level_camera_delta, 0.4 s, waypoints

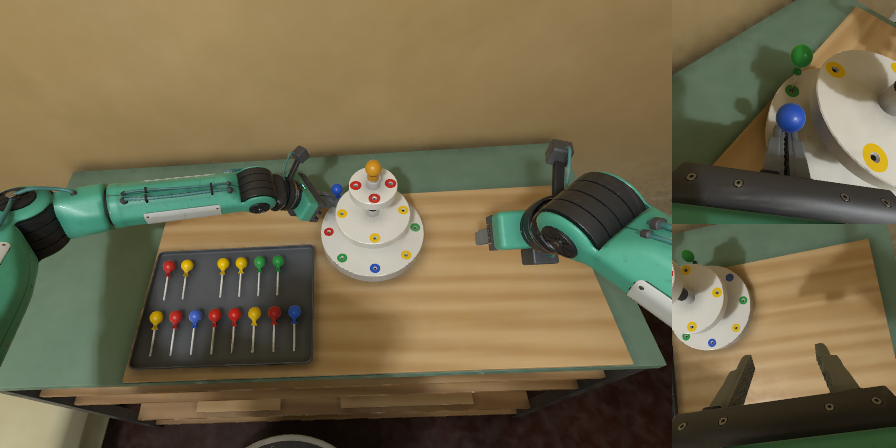R 232 521 309, -1 90 44, 100 0 2, 70. L -47 701 526, 70 64 32, 47 -7 -88, 2. Base. Camera 763, -6 83 55, 100 7 0

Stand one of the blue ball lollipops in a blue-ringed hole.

R500500500 L500500500500500500512 B500500500
